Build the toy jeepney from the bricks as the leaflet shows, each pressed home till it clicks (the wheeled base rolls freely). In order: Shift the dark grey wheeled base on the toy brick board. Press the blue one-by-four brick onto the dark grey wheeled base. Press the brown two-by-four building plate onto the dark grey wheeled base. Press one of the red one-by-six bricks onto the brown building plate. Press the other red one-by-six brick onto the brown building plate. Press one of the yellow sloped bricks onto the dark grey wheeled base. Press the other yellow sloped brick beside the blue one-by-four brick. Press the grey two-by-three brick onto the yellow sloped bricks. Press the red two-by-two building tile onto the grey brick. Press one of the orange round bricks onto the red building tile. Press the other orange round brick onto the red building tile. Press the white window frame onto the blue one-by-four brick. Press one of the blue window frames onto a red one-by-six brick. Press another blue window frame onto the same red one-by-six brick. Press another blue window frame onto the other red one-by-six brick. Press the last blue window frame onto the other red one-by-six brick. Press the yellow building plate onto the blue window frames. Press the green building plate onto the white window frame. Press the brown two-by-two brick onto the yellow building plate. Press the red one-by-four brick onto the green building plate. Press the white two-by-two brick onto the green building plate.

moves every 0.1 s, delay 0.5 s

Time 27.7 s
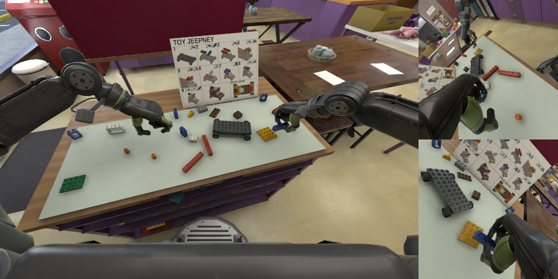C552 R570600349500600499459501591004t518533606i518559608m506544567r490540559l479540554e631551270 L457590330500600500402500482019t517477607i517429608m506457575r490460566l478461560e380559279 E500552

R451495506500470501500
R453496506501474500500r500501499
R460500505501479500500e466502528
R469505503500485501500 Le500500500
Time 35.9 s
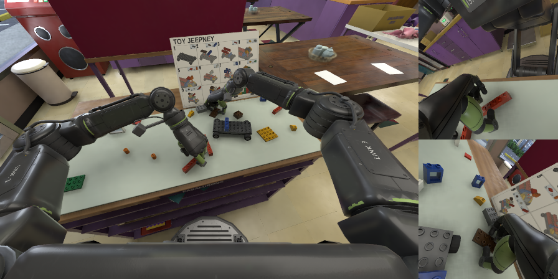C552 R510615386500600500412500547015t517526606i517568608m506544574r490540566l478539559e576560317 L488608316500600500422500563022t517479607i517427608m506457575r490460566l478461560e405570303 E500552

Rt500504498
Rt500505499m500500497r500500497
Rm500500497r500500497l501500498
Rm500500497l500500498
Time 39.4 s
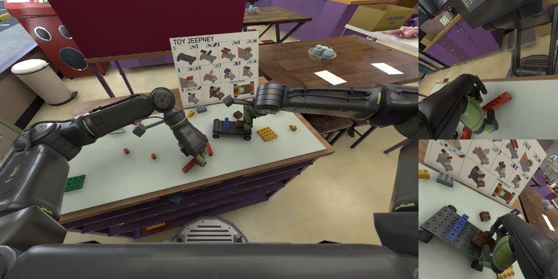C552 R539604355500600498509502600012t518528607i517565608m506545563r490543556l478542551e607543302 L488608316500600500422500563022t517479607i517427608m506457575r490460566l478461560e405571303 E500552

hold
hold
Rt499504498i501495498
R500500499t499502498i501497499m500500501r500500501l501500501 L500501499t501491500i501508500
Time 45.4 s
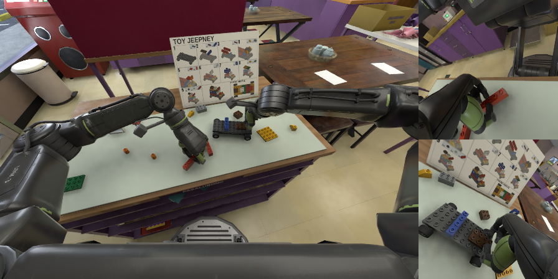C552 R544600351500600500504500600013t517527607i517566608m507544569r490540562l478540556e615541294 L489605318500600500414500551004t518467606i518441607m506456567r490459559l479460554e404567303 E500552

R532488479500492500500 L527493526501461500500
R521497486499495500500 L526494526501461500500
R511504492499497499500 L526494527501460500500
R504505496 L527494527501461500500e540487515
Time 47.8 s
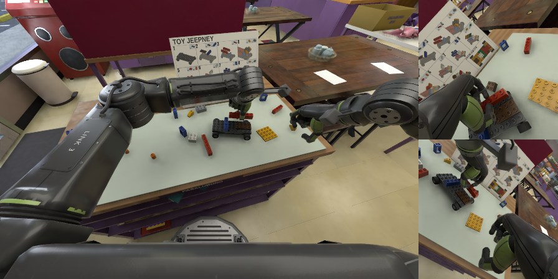C552 R576589331500600500473500596019t517524606i517571608m506544574r490540566l479539560e635548253 L533598361501600498492498400004t518467607i518441607m506455563r490458556l478458551e456551318 E500552

hold
L499501499
R499499500
hold
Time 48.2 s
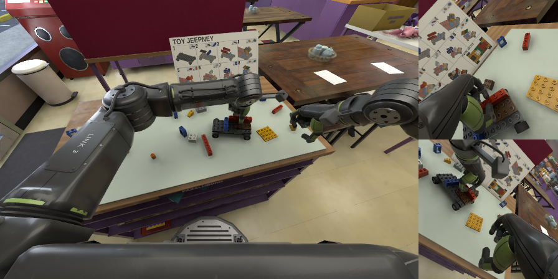C552 R576589331500600500473500596019t517524606i517571608m506544574r490540566l479539560e635548253 L533603361501600497492497400004t518467607i518441607m506455563r490458556l478458551e456554318 E500552

hold
L499498499
L499495499
L500494499
hold
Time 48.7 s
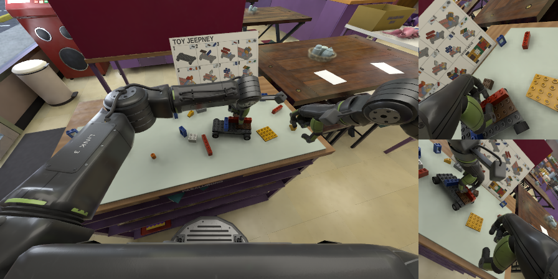C552 R576589331500600500473500596019t517524606i517571608m506544574r490540566l479539560e635548254 L533604362501600497492497400004t518467606i518440607m506455563r490458556l478458551e456555318 E500552

L499498499
hold
hold
hold
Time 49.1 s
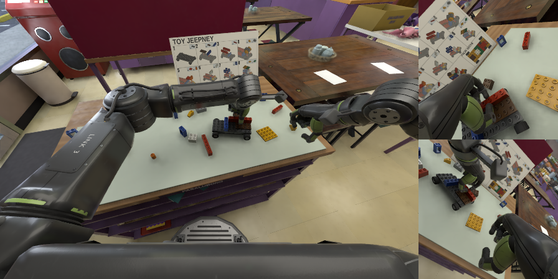C552 R576589331500600500473500596019t517524606i517571608m506544574r490540566l479539560e635548254 L533603361501600497492497400004t518467607i518441607m506455563r490458556l478458551e456555318 E500552

hold
hold
L498499499
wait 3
L499501499501500499500
L499503500
L498503500501500499500
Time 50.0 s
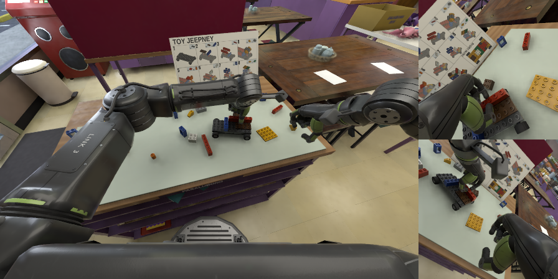C552 R576589331500600500473500596019t517524606i517571608m506544574r490540566l479539560e635548254 L533603361501600497492497400004t518467607i518441607m506455563r490458556l478458551e456554318 E500552

L499502499
hold
hold
L499500499
hold
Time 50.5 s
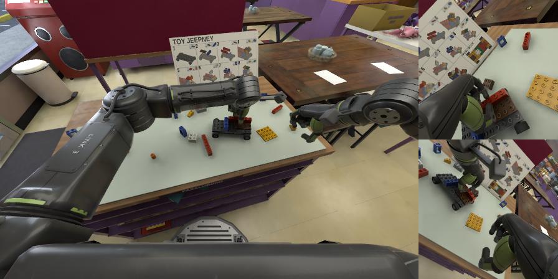C552 R576589331500600500473500596019t517524606i517571608m506544574r490540566l479539560e635548254 L533604362501600498492498400004t518467607i518441607m506455563r490458556l478458551e455555318 E500552

Lt501492496i501507497
L499503499t502486493i502512494l500500501
L498505499t502482490i503516491e501500500
L498507498499500501500l501500500e503499500
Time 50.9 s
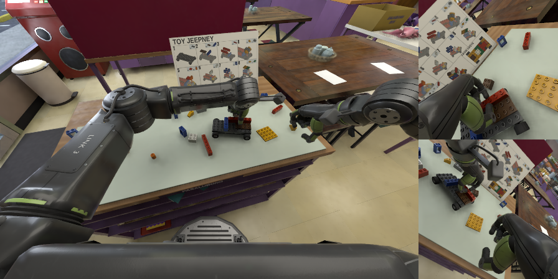C552 R576589331500600500473500596019t517524606i517571608m506544574r490540566l479539560e635548254 L533604362502600498492498400004t518467607i518441607m506455563r490458556l478458551e455555318 E500552

L498510498l500500499
L498512498m500500499
L498511498499500500500r500499499
L498509498
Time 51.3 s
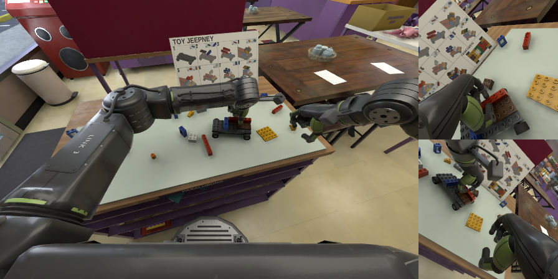C552 R576589331500600500473500596019t517524606i517571608m506544574r490540566l479539560e635548254 L533604362502600498492498400004t518467606i518440607m506455563r490458556l478458551e455555319 E500552

hold
hold
R502496504500504500500t500498500i500502500 Lt502487494i502513493
R505494510500509500500 L498508499t501495498i501505498
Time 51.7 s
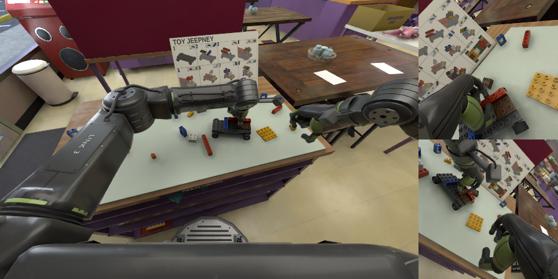C552 R576589331500600500473500596019t517524606i517571608m506544574r490540566l479539560e635548254 L533606362502600498492498400004t518467605i519440607m506455563r490458556l478458551e455556319 E500552

R509500516500519500500 Lt500501500i500499500
R512508520500530500500e495492520 L498507499t500504501i500497501
R512511522501536500500e493489526 Lt499506501i499495500
R512510521501539499500e490491533 Lt498514502i498487500m500501505r500502504l501501504
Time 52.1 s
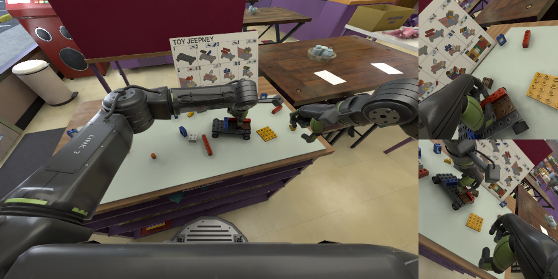C552 R577589331500600500473500596019t517524606i517571608m506544574r490540566l479539560e635548254 L533606362502600498492498400004t518467605i519440607m506455563r490457556l478458551e455556319 E500552

R511510519500540499500e487493537 Lt499515503i499490500m500501506r500501503l501501503
R510510518501539500500e483493538 Lt499514503i499494500m500500506r500502507l501502506
R510511517501539500500e482494536 Lt501511503m500500506r500501504l500500503
R511510517501540500500 Lm500500505r500500504l500500503
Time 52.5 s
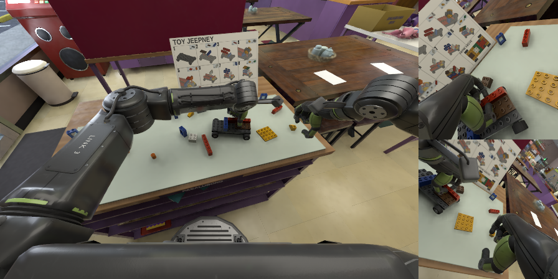C552 R581591339499600499508501600021t517522606i517572608m506544574r490540566l479539560e633545263 L533607362502600497492497400006t518467603i518438607m506455563r490457556l478458551e454556319 E500552

R511511518500539500500 Lt501509502m500500504r500500502l500500502
R510512518500538500500 Lt501506501m500500502r500500502
R510514517500536499500 Lt501505501r500500502
R509515515501532499500 Lr500500502l501500501
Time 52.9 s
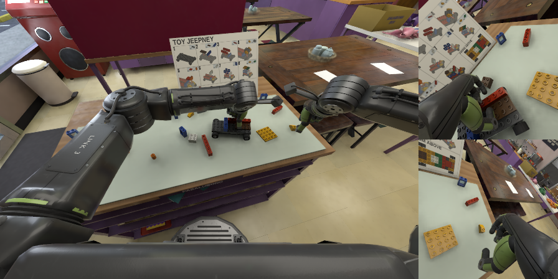C552 R587596347499600499563501578021t517522606i517572608m506544574r490540566l479539560e626542279 L533607362502600497492497400021t517478605i517427607m506456569r490459561l478460556e455556318 E500552

R505515509501522500500e484506518 Lt500504500r500501501
R502514503500512500500 L500504496r500501501
R500508500500505500500 L500502496t500503500l500501501
L501500497
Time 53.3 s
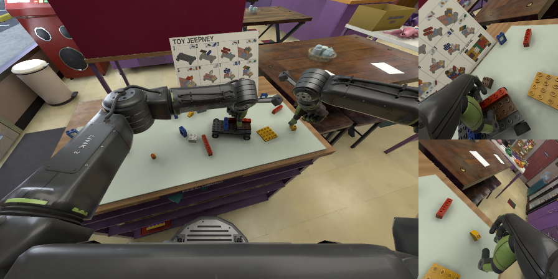C552 R592602355499600499596501529021t517522606i517572608m506544574r490540566l479539560e616543293 L533607362502600496492496400024t518481607i517427607m506456574r490459564l478460558e455556318 E500552

L501498498
L500495498
L499488499t501501500
L496480498500503500500t499497500
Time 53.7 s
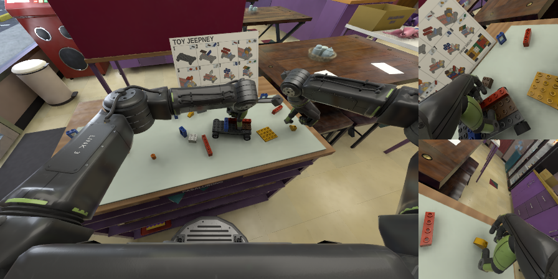C552 R594608359499600500600501501021t517522606i517572608m506544574r490540566l479539560e612546298 L533607362502600496492496400024t518480607i517427607m506456574r490460566l479460559e455556318 E500552

L486479490500511500500t499496499
L475482481501520500500
L466490475501528500500t499498500
L462495472501533499500e440502493
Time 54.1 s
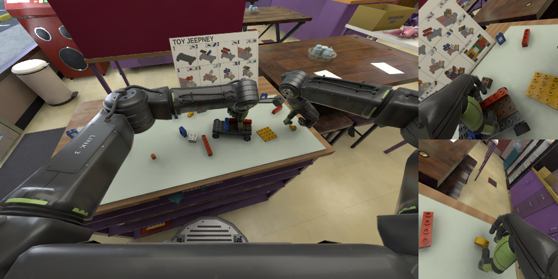C552 R594609359499600500600501500021t517522606i517572608m506544574r490540566l479539560e611546298 L533606361501600496492497400026t518483607i517427607m506456574r490460566l478461560e455555318 E500552

L461499471501536499500e438503487
L462500471501536500500
L463501471500535500500
L465505473500533499500
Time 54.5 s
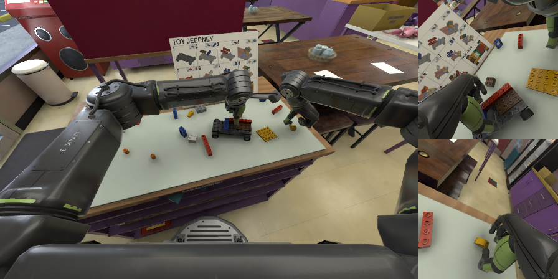C552 R594609359499600500600501500021t517522606i517572608m506544574r490540566l479539560e611546298 L526598356500600497470498405023t517480606i517427607m506456574r490460566l478461560e438553318 E500552

L474514480500527499500
L483522487500521499500
L492523494500513500500
L497518498500506500500
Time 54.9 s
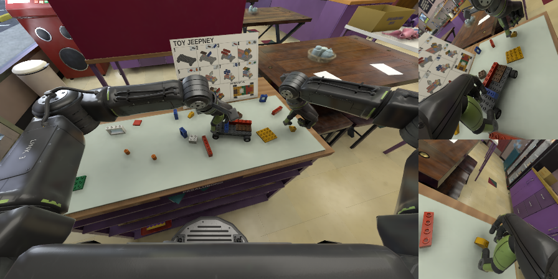C552 R594610359499600500600501500021t517522606i517572608m506544574r490540566l479539560e612547298 L509599343499600500426499433022t516479607i517427607m506456574r490460566l478461560e414556311 E500552

L500510499
hold
hold
hold
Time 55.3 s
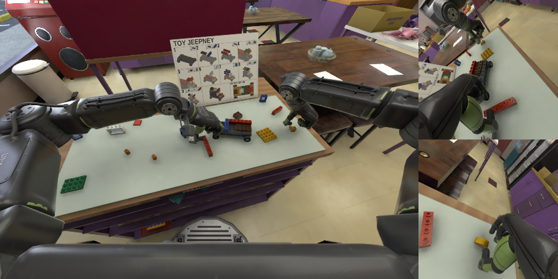C552 R595610359499600500600501500021t517522606i517572608m506544574r490540566l479539560e612547298 L500606336500600501407500465022t516479607i517427607m506456574r490460566l478461560e405561305 E500552

L499504500t501488500i501511501
L499509500
L499511499i501508500
L499508499t500498500i500501499
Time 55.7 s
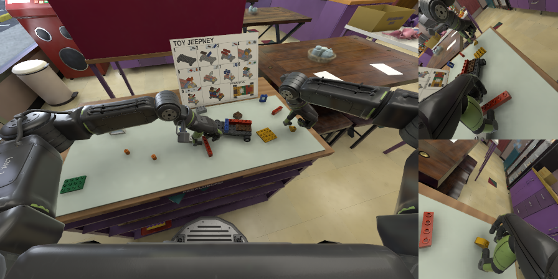C552 R594610359499600500600501500021t517522606i517572608m506544574r490540566l479539560e612547298 L500610336500600500405500468022t516479607i517427607m506456574r490460566l478461560e405563305 E500552

L499505499t500505499i501503498r500500499l501500499
Lt500504500i500502500r500499500l501500500
L500500499t500499500r500499500
Lr500500501
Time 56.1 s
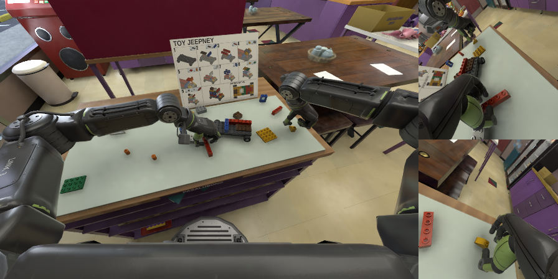C552 R594610359499600500600501500021t517522606i517572608m506544574r490540566l479539560e612547298 L499614336500600500405500467007t517468607i518437608m506456574r490460566l478461560e405565305 E500552

hold
Lt501499499i501503499r500500499l500500499
Lt501496498i501505498m500500497r500500497l500500498
Lt501495497i501507497l501500497
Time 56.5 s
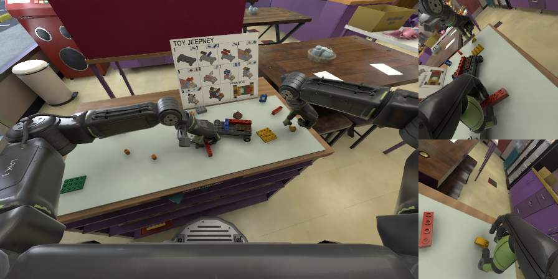C552 R594610359499600500600501500021t517522606i517572608m506544574r490540566l479539560e612547298 L499615336500600500405500467008t517471607i518439608m506456574r490459566l479461559e405565304 E500552

L499498499m500500497r500500497
L499491499500499500500t500495498i501506498m500500497r500500497l501499497
L500481500500496500500m500500497r500500497
L505473501500488500500t500495498m500500497r500500497l500500498
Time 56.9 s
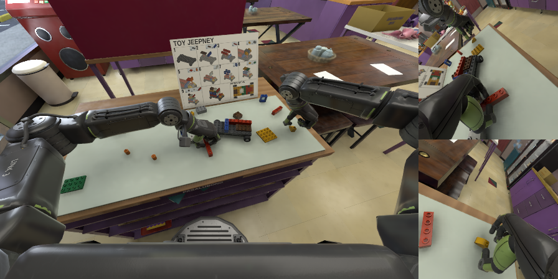C552 R594610359499600500600501500021t517522606i517572608m506544574r490540566l479539560e612547298 L499615336500600500405500467005t518468606i518440608m506456573r490460565l479461559e405566304 E500552

L512469504500480500500m500500497r500500497l500500498
L522473508500473500500
L531479511500468500500i501507497m500500497r500499497l500499498
L536484513500465500500e549487522
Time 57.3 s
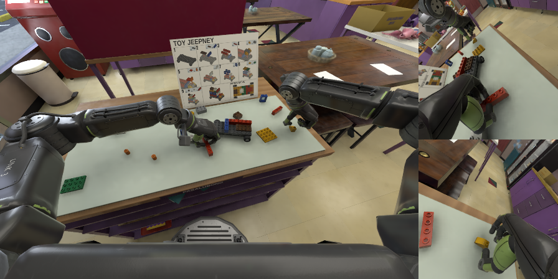C552 R594610359499600500600501500021t517522606i517572608m506544574r490540566l479539560e612547298 L499613336500600500406500466004t518467606i518441608m506456569r490460562l479461556e405565304 E500552

L538486513500464500500e556487520
L537488513501466500500m500499498r500499499l500499499e558490515
L535490512501469500500e559491510
L532494511501474500500e555492505
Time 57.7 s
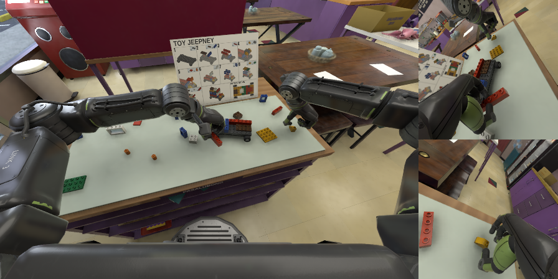C552 R594610359499600500600501500021t517522606i517572608m506544574r490540566l479539560e612547298 L509600340500600500427500432004t518467606i518441608m506456566r490460559l479460553e415558311 E500552

L526501509500479500500r499499499l500499499
L515505505501487499500
L504512501501494500500
L499508500500498500500
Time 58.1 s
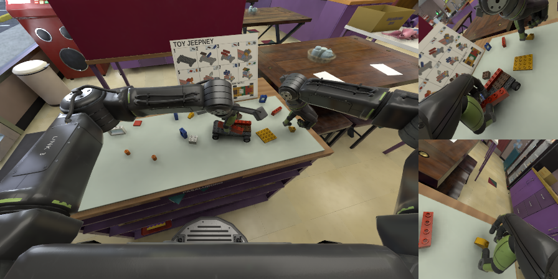C552 R594611359499600500600501500021t517522606i517572608m506544574r490540566l479539560e611547298 L523597345500600500464500407004t518467606i518441608m506456563r490459557l479459552e433556317 E500552

hold
L499499499
hold
hold
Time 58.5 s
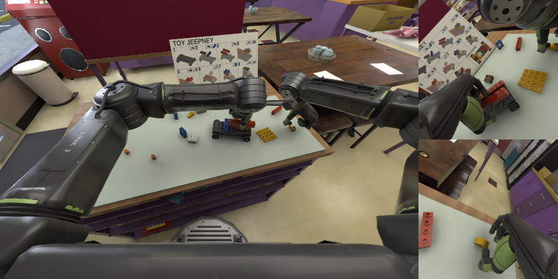C552 R594610359499600500600501500021t517522606i517572608m506544574r490540566l479539560e611547298 L532597349500600501490501401004t518467606i518441608m506455563r490458556l478458551e452553319 E500552

L499501499502501499500
L499503498504502499500
L498507499
L499510499
L499513499
L499512499
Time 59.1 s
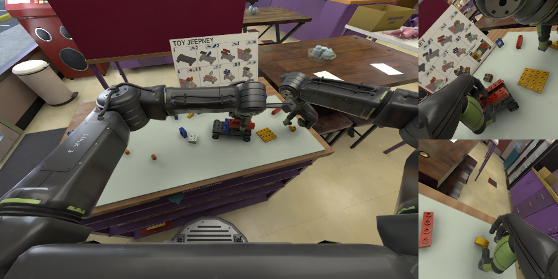C552 R594610359499600500600501500021t517522606i517572608m506544574r490540566l479539560e611547298 L532599349500600501491501400004t518467606i518441608m506455563r490458556l478458551e452554318 E500552

L499508500
L499504500
hold
hold
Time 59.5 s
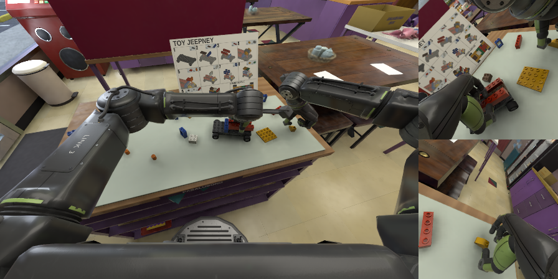C552 R594610359499600500600501500021t517522606i517572608m506544574r490540566l479539560e611547298 L532603349501600504489504401004t518467606i518441608m506455563r490458556l478458551e452557318 E500552

R500504499t501512500i501488500 L499502499t500491495i502511493m500500501l500501501
R500510499500500499500t500504499i500496499m500500499l500500499 L499504498499500500500t501485492i504516490r500499501
R500511499t500503500i500497500m500499500l500499500 L498505498t501484491i504517489r500499500
R499508499t500504500i500497500m501500500 L498507499l501500500
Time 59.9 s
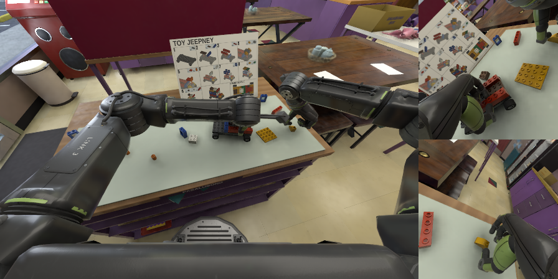C552 R594610359499600500600501500021t517522606i517572608m506544574r490540566l479539560e611547298 L532606349501600504489504401004t518467606i518441608m506455563r490458556l478458551e451559318 E500552

R499504499t500502499i501492498m500500499r500500499l500500499 L498509498m500500499
R499502499t501500500i500496500m500501500r500500501l500501500 L498510498499500501500t501484492
Rt500502500i500497500 L498510498
Rm500500501r500500501 L498510498
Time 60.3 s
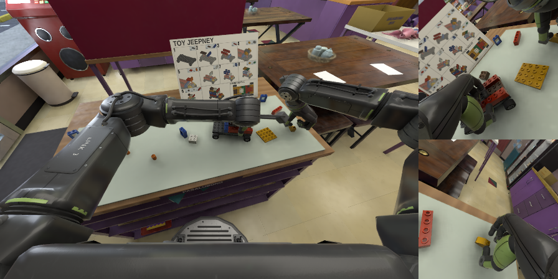C552 R594613359499600500600501500012t517528606i517566607m506544574r490540566l479539559e611548299 L532606349501600504489504401004t518467606i518441608m506455563r490457557l478459551e451559318 E500552

Rt500504500
Rt501504498i501494498m500500499r500500499l500500499 L498510498
Rt501507496i502491496m500500497r500500497l501500497
R500499500
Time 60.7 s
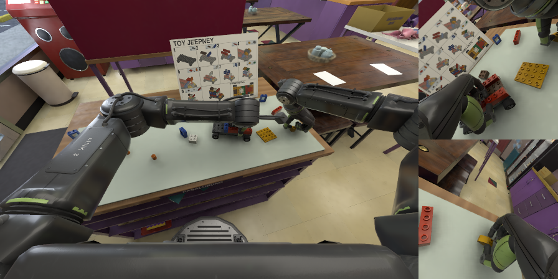C552 R594615359500600500600500500008t517530606i518561607m506544573r490540565l479539559e611549299 L532607349501600504489504401004t518467606i518441608m506455563r490457556l478459551e451560318 E500552

Rt500506497i501493497m500500497r500500497 L497510498498500501500
Rt500506498m500500497r500500497l500500498
Rm500500497l500500498 L498508498t501490496i502510496
R499498500m500500497r500500497l500500498 L499504498t500499500i500501500e501498500
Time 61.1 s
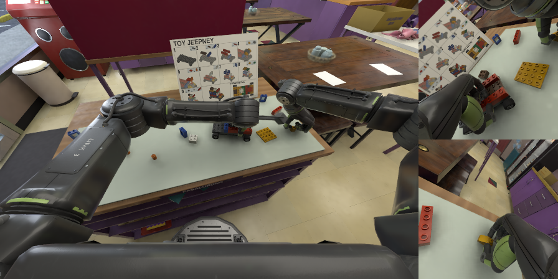C552 R595615359500600500600500500004t518533606i518560607m506544573r490540566l478540559e611549299 L532608350501600504489504401004t518467606i518441607m506455563r490457556l478459551e451560319 E500552

Ri501494497m500500497r500500497l500501498 L500501499t500502500i500498500
Rm500500497l500501498 L500500499t500505501i499496500
R499498499m500500497r500501497l500501498 L499494499t499510500i499490500m500501502r500501502l500501502
L499485499t497517500i498480500m500501506r500502503
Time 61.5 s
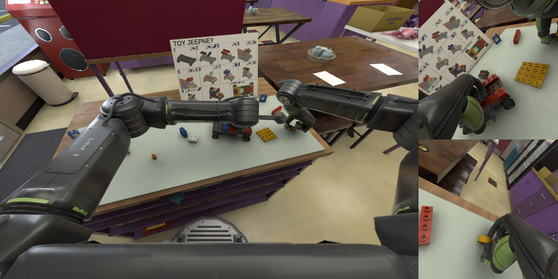C552 R595615359500600500600500500004t518533606i518559608m506544570r490540562l479540556e611549299 L532608350501600503489504401004t518467606i518441607m506455563r490457556l478459551e451560319 E500552

R499494499m500501498l500501498 L491479500t497512500i498485500m500500507r500503504l500502505
R499486499m500501498r499501499 L476480503t499506500i499492500m500500506r500501506
R498475499500496500500 L460485506500499500500m500500506
R495464499500490500500 L447492508i500501501r500500504l501500502e453494497
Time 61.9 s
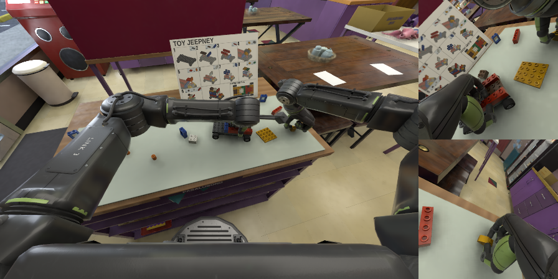C552 R594615359500600500600500500004t518533606i518559608m506544566r491540559l479540554e611549299 L532608349501600502489502401007t518469606i518439607m506455563r490457556l478459551e452559318 E500552

R483462500500485500500r500502499e502482496 L440497510500499500500l501500502e447497493
R463471501500480499500e493484505 L439499510499498500500r500500502e446500489
R447482503500475499500e486489512 L438499511499498500500m500500501l500500502e445500484
R442493503500473500500e483494514 L438500511r500500501e448501479
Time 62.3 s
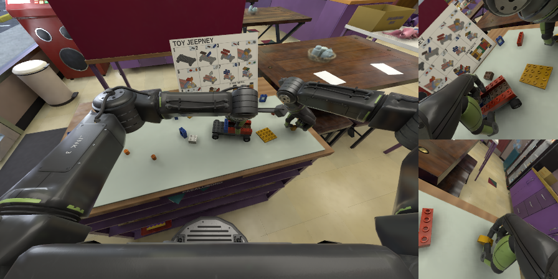C552 R594613359500600500600500500004t518533606i518559608m506545563r490541557l478541551e611548298 L527601350500600502489502401030t516483607i516422607m506456570r490460561l478461556e447556318 E500552

R441497502500472500500e482496515 L438499510500498500500e450500477
R442498502500471499500e480496515 L439499509e455500473
R442498502500470500500e479496514 L439499510499498500500e459500470
R442498502500470500500 L439499511499498500500e463501470
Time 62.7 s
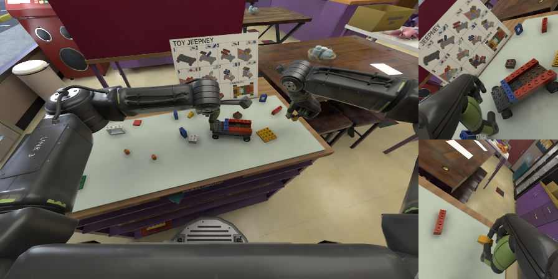C552 R583598359500600500596500527004t518533606i518559608m506545563r490543556l478542551e610540299 L500599355501600502492502400029t516483607i516423608m506456574r490460565l479461558e418554313 E500552

R442498502500470500500 L439499511500498500500e465499468
R441498502500471500500 L439499510500498500500
R443499502500473500500 L439499510500498501500
R446499502500477500500 L439499510500498501500
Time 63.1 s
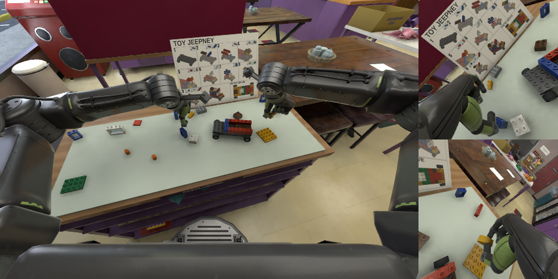C552 R561597360502600500579499561004t518533606i518559608m506545563r490543556l478542551e603539304 L476599358501600502494502400029t516483607i516423608m506456574r490460566l478461559e402554304 E500552

R454503501501481501500e474502511 L442502510
R465511501501485501500 L448508509500499500500
R480516501500490500500 L462516506500499500500
R493517500500495501500 L481524503
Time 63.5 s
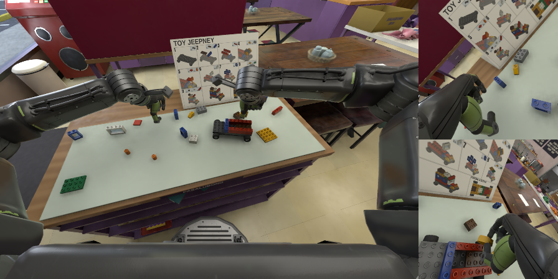C552 R532596362503600500539499592004t518533606i518559608m506545563r490543556l478542551e590538312 L445599364501600501497501400029t516483607i516423608m506456574r490460566l478461560e385554287 E500552

R500513499501498501500 L494526500500499501500e500506499
R502506499 L499521499e501504501
L501513499e501504501
L501506499e500502500
